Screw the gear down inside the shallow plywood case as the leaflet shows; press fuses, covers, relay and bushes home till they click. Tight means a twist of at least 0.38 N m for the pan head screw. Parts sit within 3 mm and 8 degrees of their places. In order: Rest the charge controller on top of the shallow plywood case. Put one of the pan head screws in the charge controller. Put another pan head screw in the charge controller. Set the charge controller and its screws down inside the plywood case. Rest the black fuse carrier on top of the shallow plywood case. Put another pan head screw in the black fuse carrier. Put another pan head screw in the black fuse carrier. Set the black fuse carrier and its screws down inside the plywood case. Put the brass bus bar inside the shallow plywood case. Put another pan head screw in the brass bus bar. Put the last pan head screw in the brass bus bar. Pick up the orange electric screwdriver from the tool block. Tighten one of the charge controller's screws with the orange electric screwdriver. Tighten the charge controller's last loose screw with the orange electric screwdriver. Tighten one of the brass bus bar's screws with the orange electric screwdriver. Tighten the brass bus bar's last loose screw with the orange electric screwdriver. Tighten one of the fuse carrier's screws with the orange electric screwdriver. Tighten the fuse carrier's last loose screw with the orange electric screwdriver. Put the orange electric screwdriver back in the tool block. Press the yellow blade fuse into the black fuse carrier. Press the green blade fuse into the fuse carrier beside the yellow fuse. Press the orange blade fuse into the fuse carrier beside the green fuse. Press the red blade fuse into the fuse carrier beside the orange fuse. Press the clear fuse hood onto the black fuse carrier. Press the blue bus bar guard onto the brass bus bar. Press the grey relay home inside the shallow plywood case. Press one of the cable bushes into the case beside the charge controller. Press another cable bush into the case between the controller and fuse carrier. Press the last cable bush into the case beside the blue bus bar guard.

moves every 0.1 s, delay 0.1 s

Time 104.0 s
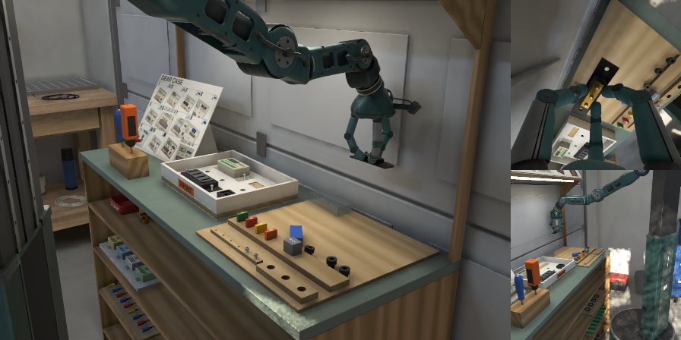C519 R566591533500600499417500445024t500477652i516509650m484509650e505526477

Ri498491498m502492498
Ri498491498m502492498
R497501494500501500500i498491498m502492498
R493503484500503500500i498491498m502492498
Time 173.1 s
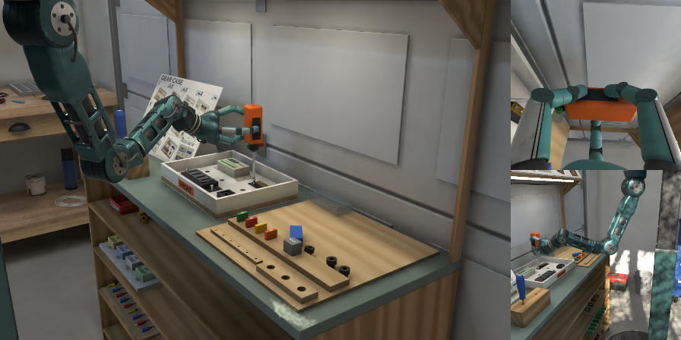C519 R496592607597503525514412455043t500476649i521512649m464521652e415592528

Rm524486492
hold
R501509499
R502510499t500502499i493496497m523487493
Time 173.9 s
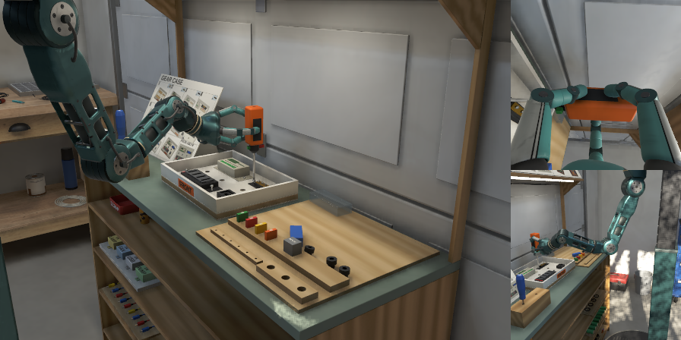C519 R496593607597503525515412455043t500476649i521512649m464521652e415592528

R501510499
R501510499
hold
R501510499
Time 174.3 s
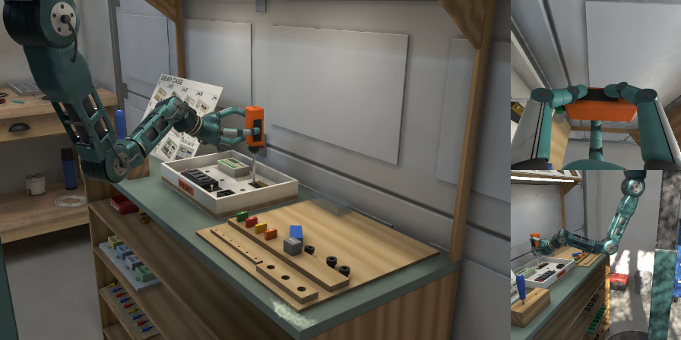C519 R497593607597504525515412455043t500476649i520512649m464521652e415592528

R500510499
R499510499
R499510500
R499510500
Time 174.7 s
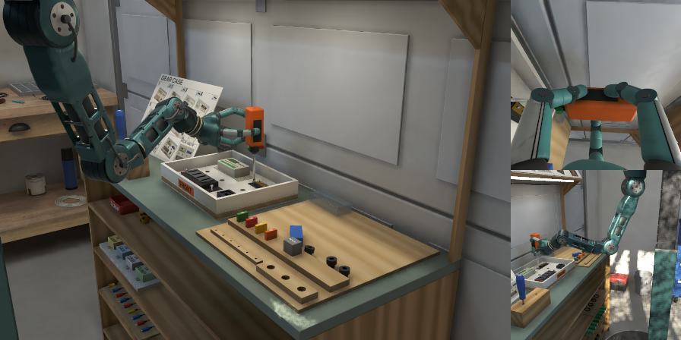C519 R496593607597504525515412455043t500476649i520512649m464521652e415592528

R499510500
R499510500
R499510500
R499510500
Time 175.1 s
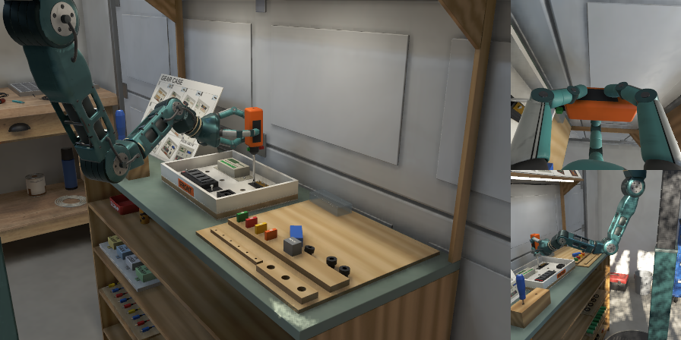C519 R496594607597503525514412455043t500476649i521512649m464521652e415592528

R499510500
hold
R500510499
R500510499
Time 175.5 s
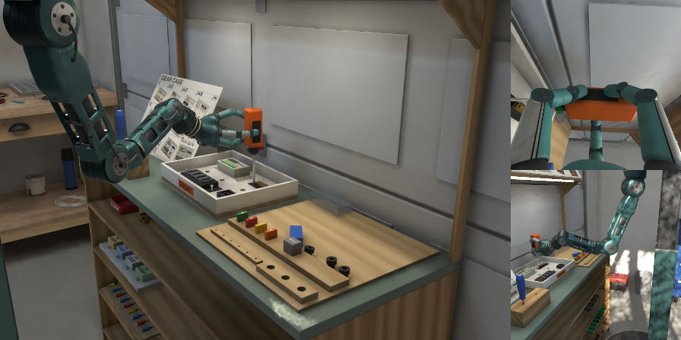C519 R496594607597503525514412456043t500476649i520512649m464521652e415593528

hold
R499510500
R500510500
Rt500502499i493496497
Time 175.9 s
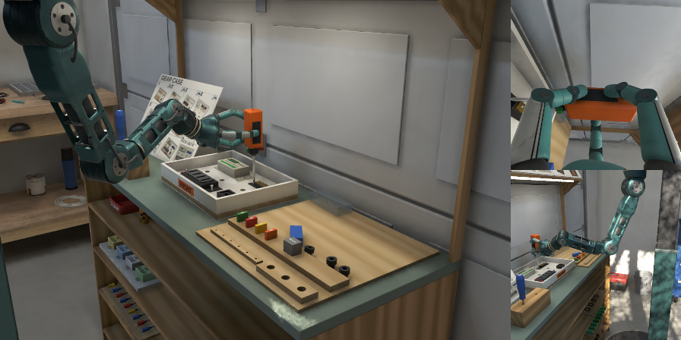C519 R496595607597503525514412456043t500476649i520512649m463521653e415593527

Rm524486492
R500510499i492495497m525486491
R500510499t500503499i491495496m527484490
R500510499t500504498i489493495m530483488
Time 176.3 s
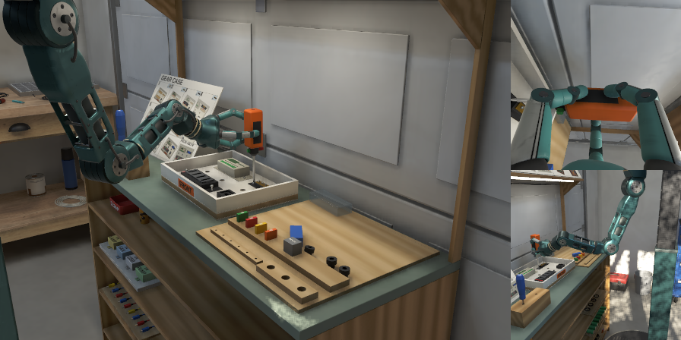C519 R496595607597503526515411456043t500477648i520512648m462522654e414593527

Rt500505498i487493494m533481486
Rt500506498i486492494m535480485
R500509498t500508497i484491492m537478483
R500505499500502501500
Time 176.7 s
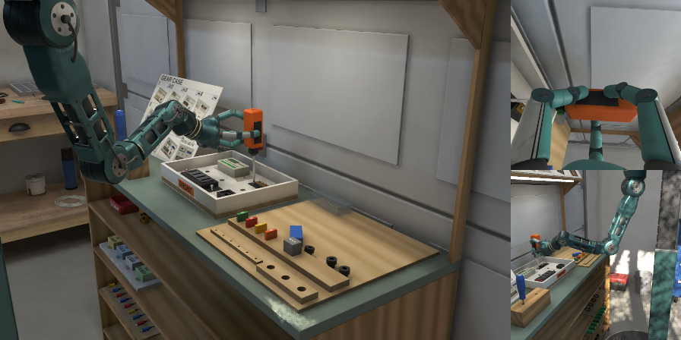C519 R496595607596503527515411456043t500478648i520511648m461522654e414593527

R499500499500500500500
R499498498500496500500t500507497i486492493m536479484
R499498498500492500500t500506498i487493494m535480485
R499498497500490500500t500504498i489494495m533481487
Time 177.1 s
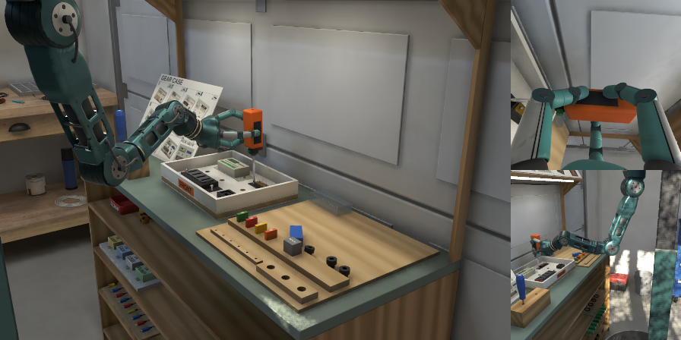C519 R495595607594503534518411458041t500479648i519511648m462522653e414594524

R499496497501490500500t500503499i491495496m531482489
R500490497t500501500i493496497m528484490
R502484496502500499500t500500499i494497497m527485491
R507485491505506495500t500499500i496497498m525486492
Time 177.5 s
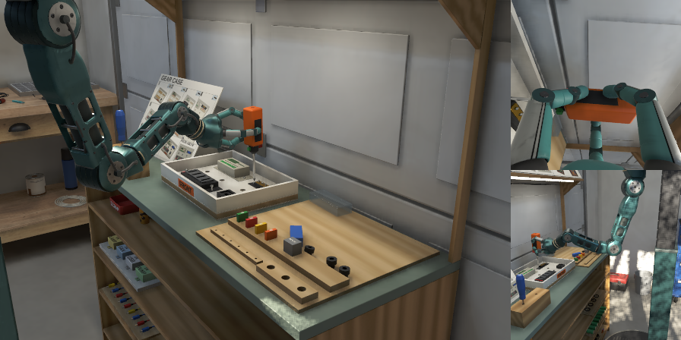C519 R495591606591502542521412458042t500478648i519511648m462522653e414595521

R513490485509511490500t500498500i497498498m523487492
R517493477509515492500t500501500i494496497m526485491
R520493473505517497500t500504498i491495495m529483489
R519494475498516503500t500506498i489494495m530483489
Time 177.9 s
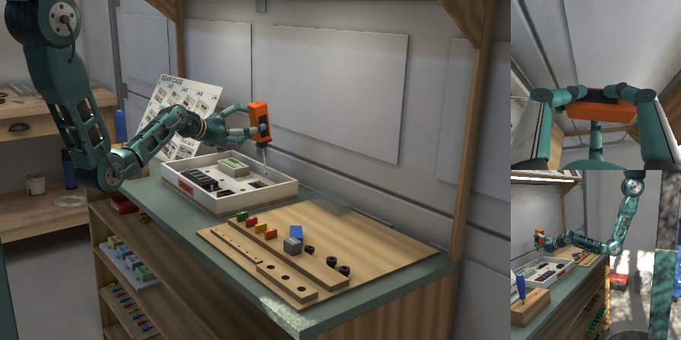C519 R503587596597490522503415447043t500476648i519511649m463521653e414595520

R515496481493512508500
R510496486493509509500i489494494
R507497490494507507500t500505498
R504498494t500504498i491495495m528484489
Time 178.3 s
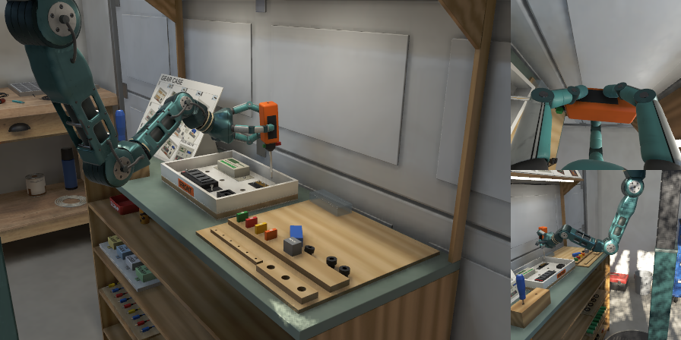C519 R508586589600502508506411454042t500477648i519511649m463521653e418593525

R502499497499502501500t500503499i492495496m527484491
hold
hold
Rt500502499i493496496m526485491
hold
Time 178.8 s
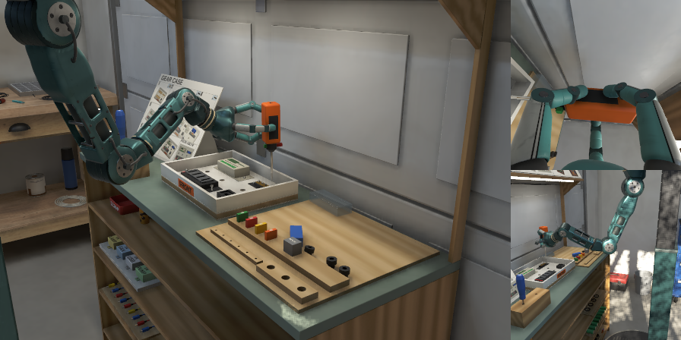C519 R509586589600504506506411455042t500477648i519511649m463521653e418592526

R500502500t500501499i494497497m525486492
R500508500499500501500t500502499
R500512500t500503499i492495496m527485491
R500511500499499501500t500505498i490494495m529483489
R500509499
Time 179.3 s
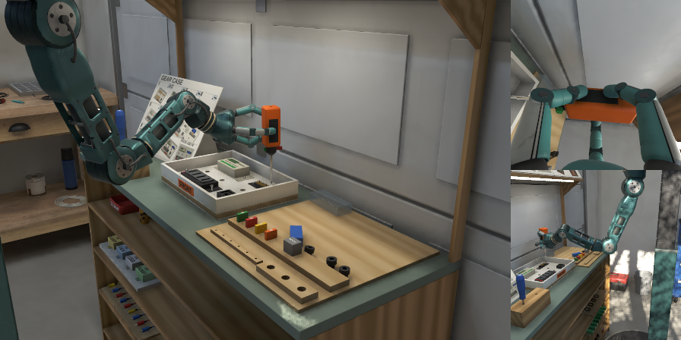C519 R509590589600505506507411456042t500477648i519511649m463521653e418593525

R500508499500500501500
R499508499
R499510500500500502500t500504499i491495495m528484490
R499511500500500503500t500503499m527484490
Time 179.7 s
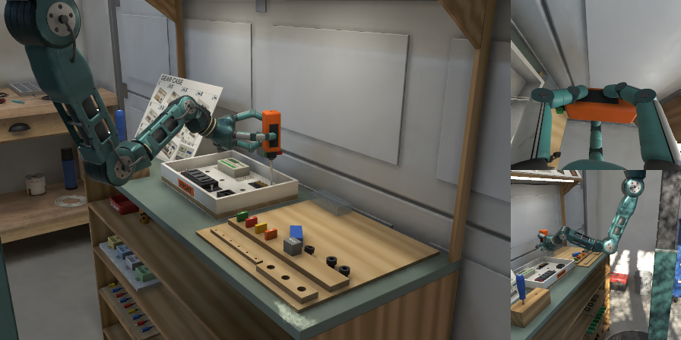C519 R509592589600505507507411456042t500477648i520511649m463521653e418593524

Rt500502499i491495496m527485491
Rt500501499i493496496m525486491
Rt500500499i494497497m524486492
Rm523487493
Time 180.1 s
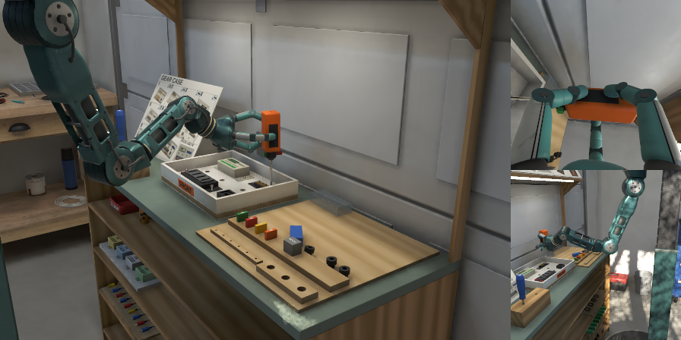C519 R509593589600505507508411456043t500477648i520512649m463521653e418593525

Rm524486492
R500509499t500504499i490494495m528484490
R501510499t500507498i487492494m531482488
R502511498t500508497i486492492m532481487
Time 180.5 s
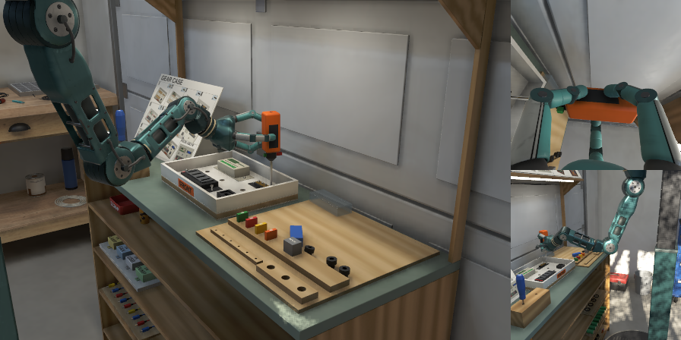C519 R509593589600506507508411456043t500477648i520512649m463521653e418593524

R503511498t500507497i486492493m532482487
R502510498t500505497i489494494m530483488
R502510498t500503499i491495496m528484490
R501510498i493496496m527484490
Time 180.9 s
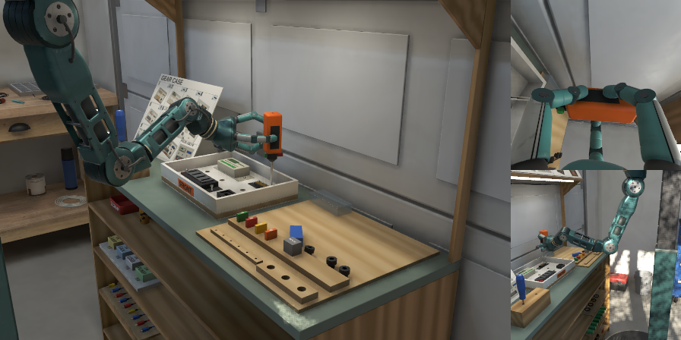C519 R510594588600506507508411455041t500477648i519511648m463521653e418593524

Ri492495496
R500510498
R500510499t500502499i493496497
R500510499i494496497m526485491
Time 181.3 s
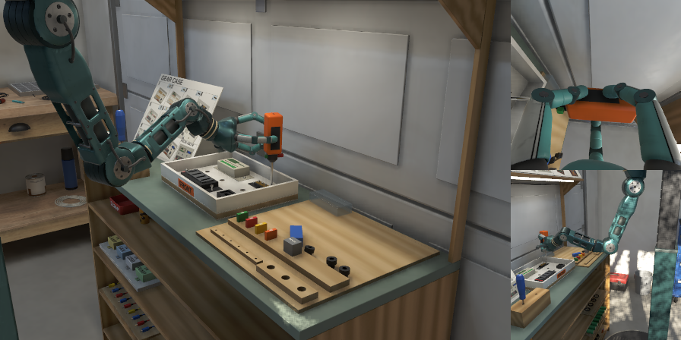C519 R510594588600506507508411455041t500477648i518511648m463522653e418593524

Rt500501499i495497497m525485491
R499510500t500501500m525486492
R498510500
R498510500t500503499i492496496m528484490
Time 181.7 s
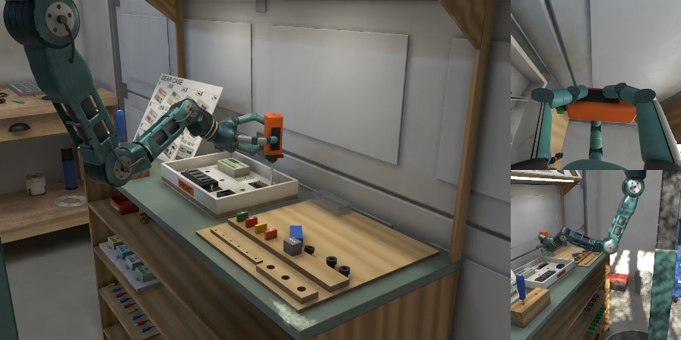C519 R510594588600506507508411455042t500477648i519511648m463522653e418593524

R498510501
Rt500502499i493496497m527485491
R499510501t500501499i494497497m526485491
R498510501m525486492
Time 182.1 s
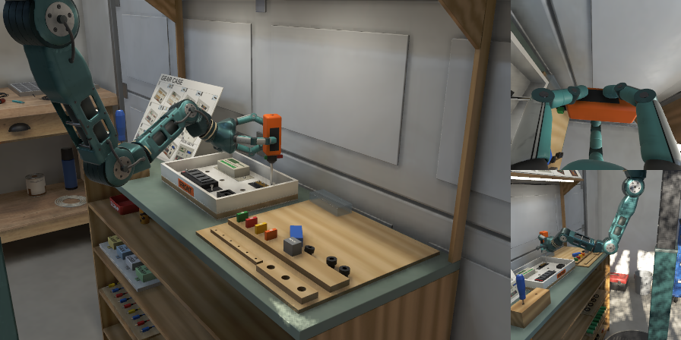C519 R509595588600506507508411456041t500477648i519511648m463522653e418593524

Ri495497498
R499510500i494496497m526485491
Rt500503499i492495496m528484490
Rt500507497i487492494m536479484
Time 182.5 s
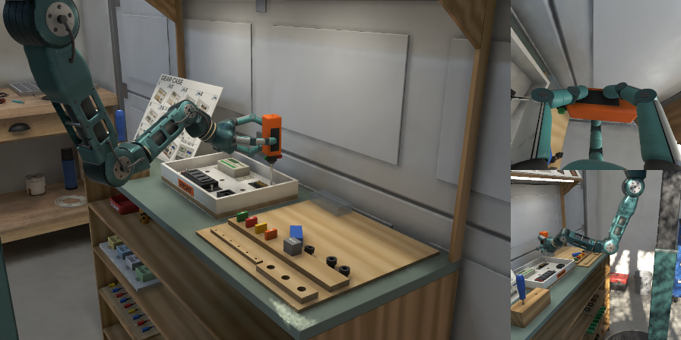C519 R509595589600505508509410456043t500478647i519511647m460523654e417593524

R500510499t500511496i482490491m541476480
Rt500511495i481489490m542476479
hold
R500511499t500509496i484491491m541476480
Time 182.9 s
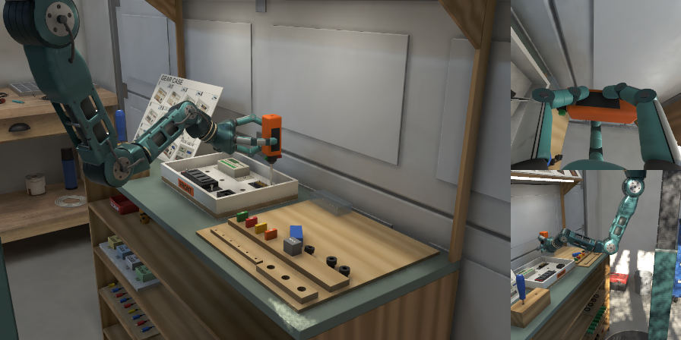C519 R509596589599505509509410456041t500480647i517510647m460523654e417593524

Rt500506497i486492493m539478482
Rt500505498i488493494m537478483
Rt500504499i489494495m536479485
Rt500503499
Ri490494495m535480485
Ri491495496m535480486
R500510499t500502500m534481487
R500505500500501501500i492495497
R500501500500498500500t500501500m533481487
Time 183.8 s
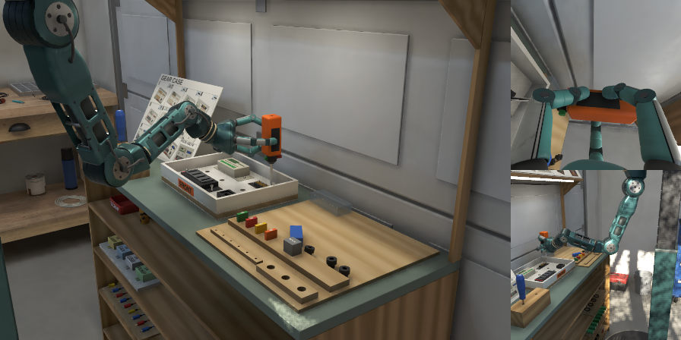C519 R509596589599505509509410457041t500480647i517510647m460523654e417593524

R500500500500495500500i493496497
R499499499500492500500t500501500m531482488
R498499498501490500500t500499500i495497498m530483489
R498497498501490500500t500499500i496498498m527484491
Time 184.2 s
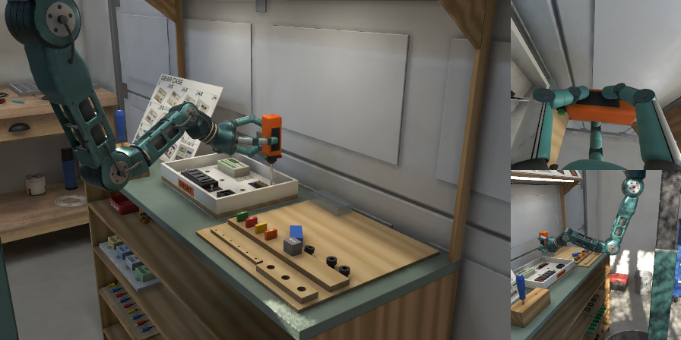C519 R508595589598505521514410459041t500478648i518510648m461522653e416595519

R496489500t500498500i497499498m525486492
R491483502i497499498
R479480505501503499500t500503499i494496497m527484491
R465487506500505500500t500507497i489493494m531482488
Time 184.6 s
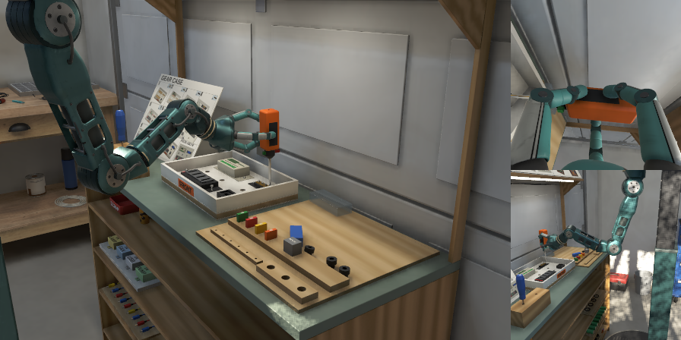C519 R504590590597506525516410459042t500476648i519511648m463522653e415595518

R456490507500506500500i487493493m532481487
R453492507500507500500t500507497
R452494508499507500500
R454495508499507500500
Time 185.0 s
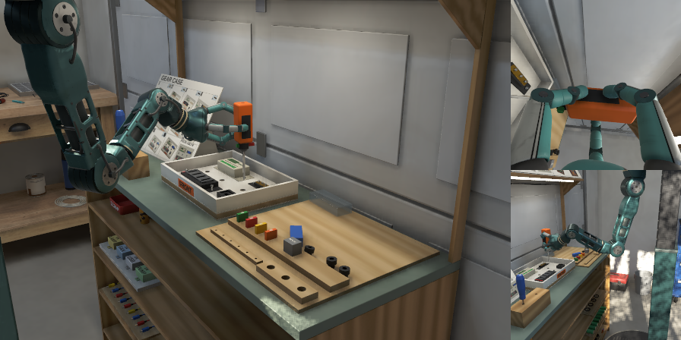C519 R484587593599506516512410458041t500477648i519511648m463522652e409596520

R459497507500506499500i488493494
R465499506500505499500
R474502504500504500500t500506498
R482504502m531482488
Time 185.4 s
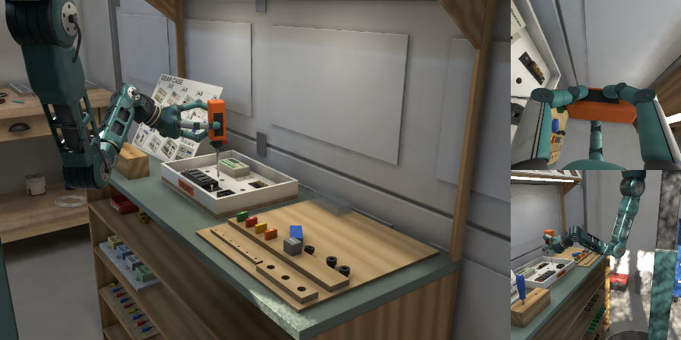C519 R469586595599506508509410457041t500477648i519511648m463522652e404595524

R492503501499501500500t500505498i489494494
R498501500t500504498i490494495m529483489
Rt500503498i492495495m528484490
Rt500502499i493496496m527485491
R500501499
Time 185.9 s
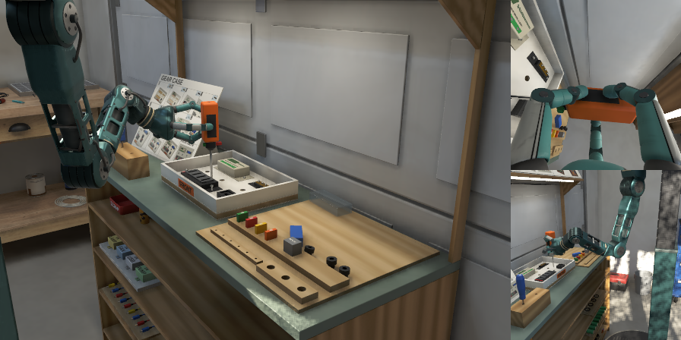C519 R467587595600506507508410458042t500477648i519511648m463522652e404595524

R499506498501500500500t500504498i490494495m529483489
R499510497502500500500t500506497i489494494m531482488
R500510498
R500508499t500506498
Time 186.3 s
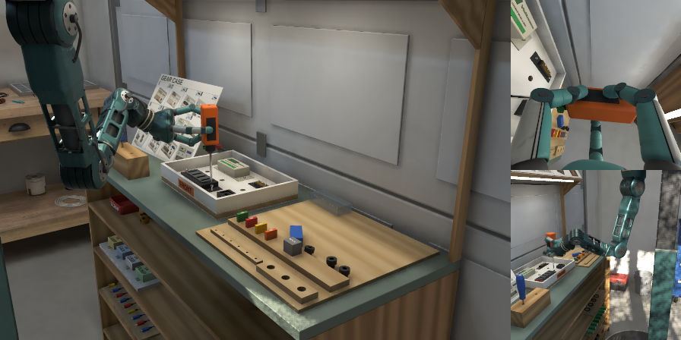C519 R467591595600506507508411456042t500477648i519511648m463522652e403596521

R500508499
R500508500500500501500
R500510499500500502500
R500512499t500504498i490494495m529483489
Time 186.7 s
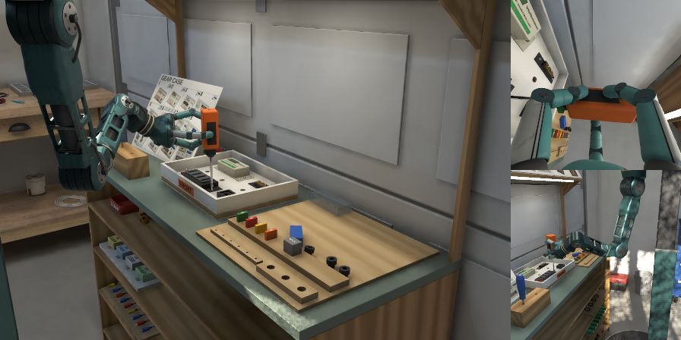C519 R467592595600505507508411455041t500478648i519511648m463522652e403596521

R500512499499500503500t500502499i492495496m528484490
Rt500501499i494496497m526485491
Rt500499500i495497498m525486492
hold
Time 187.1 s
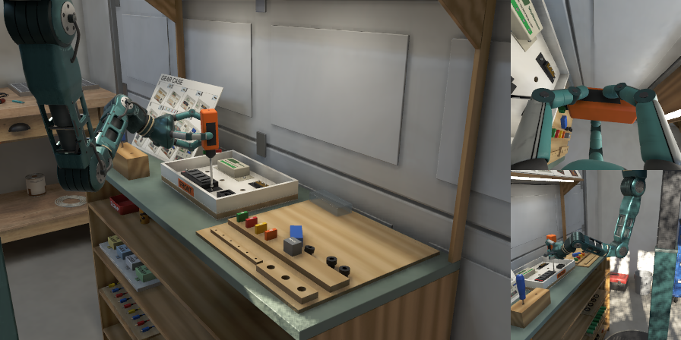C519 R466593594600506508509411455041t500478648i519511648m463522652e403596521

hold
R502510499
R503511497t500502499i492496496m527484491
R503512497t500503499i491495496m528484490
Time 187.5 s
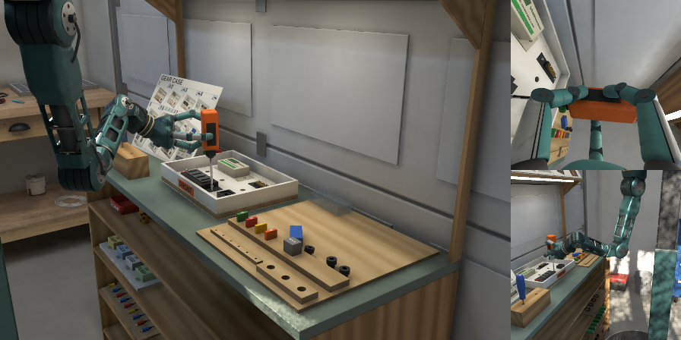C519 R467594594600506508509411455041t500478648i519511648m463521653e404596520

R502511497
R502511497
R502511497i494496496
R502511498t500501499i495497497m526485491
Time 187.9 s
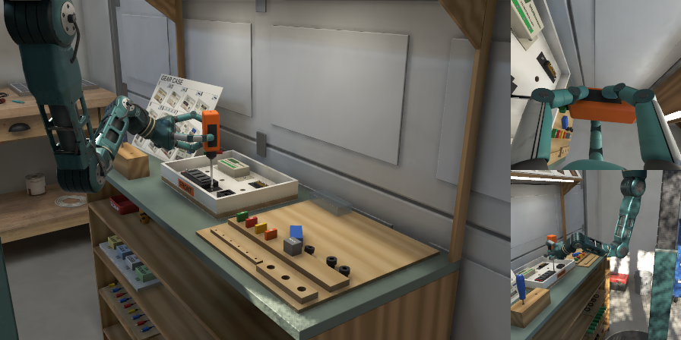C519 R467594594599506508509411455040t500478648i517510648m462522653e404596519

Rt500499500i497498498m525486492
Ri498499499
R500510499t500501500i496498498m527485491
R500510500t500502500i494496497m529483490
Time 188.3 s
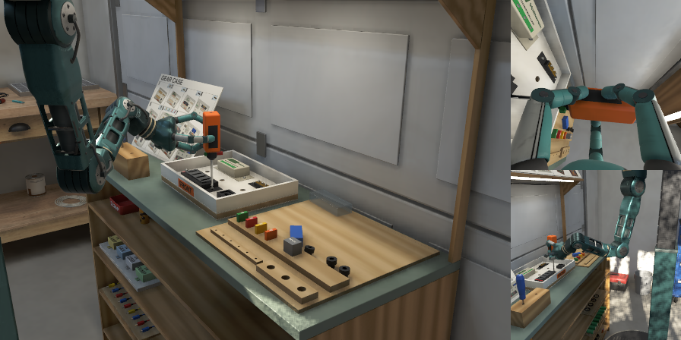C519 R468595593599506508509411455040t500478647i517510647m462522653e404596519

R499510500t500503499i493496496m530483489
R499510500i494496497m529483490
R499510501t500501500i495497498m528484491
R499510502t500500499i496498498m526485491
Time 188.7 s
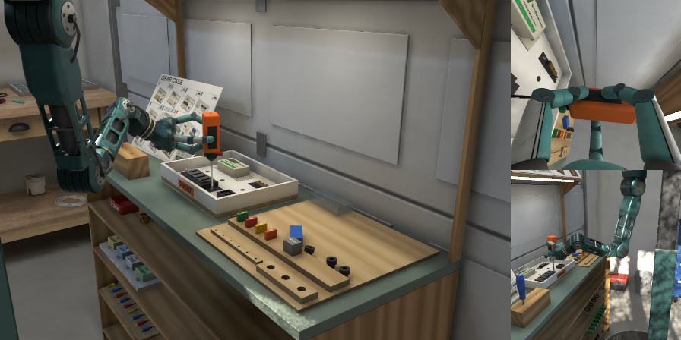C519 R467595594599506508509411455040t500479648i517510647m462522653e403596519

Rt500499500i497498499m525485492
R499509502t500498501i498499500m524486493
R499509502t500500501i496498498m526485491
Rt500502499i494497497m528484490
